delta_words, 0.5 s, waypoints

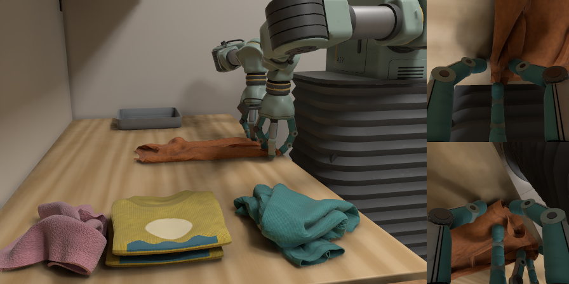R 126 268 1135, 2 99 -12, 64 -11 -76, 34, tips 0 -25 147, 22 13 147, -21 12 147. L 155 269 997, -2 99 12, -71 -10 69, 34, tips 0 25 147, 22 -13 147, -21 -13 147. Base. Camera 289, 0 24 97, 100 0 0

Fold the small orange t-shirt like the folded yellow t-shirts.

R down 2 ccw 1 close 4t500503500i497498500m502499500 L down 4 cw 1 close 3t500497500i498502500m502502500 B500500500
